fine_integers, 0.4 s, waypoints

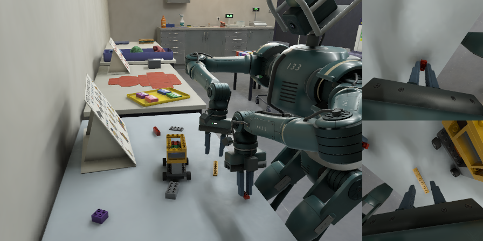R 356 20 69, 7 12 -99, 84 -54 -1, 38. L 320 214 33, 0 18 -98, -100 -8 -2, 14. Base. Camera 642 894 533, -18 -92 -36, -98 19 0
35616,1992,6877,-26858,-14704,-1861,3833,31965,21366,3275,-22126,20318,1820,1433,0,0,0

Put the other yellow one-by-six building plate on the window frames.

35340,1935,3674,-24613,-17645,-2128,3833,36740,17833,9049,-25739,15927,2184,0,-4,-1,1
